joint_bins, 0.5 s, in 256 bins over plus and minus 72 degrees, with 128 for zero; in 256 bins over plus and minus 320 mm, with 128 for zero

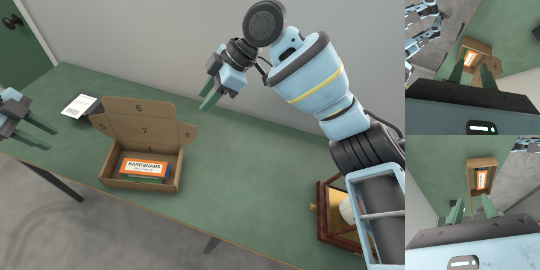R joints 89 31 -53 86 92 -97 -33, 522 -127 1164, 4 46 -89, -100 8 -1, 42. L joints 100 53 -86 85 114 -82 -63, 507 269 1081, -4 -45 -89, 100 -7 -1, 38. Torso joints 506. Base. Camera 173 -46 1500, 58 -14 -80, -15 -99 6

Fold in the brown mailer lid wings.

128 128 128 128 128 128 128 96 128 128 128 128 128 128 128 87 128 137 160 121
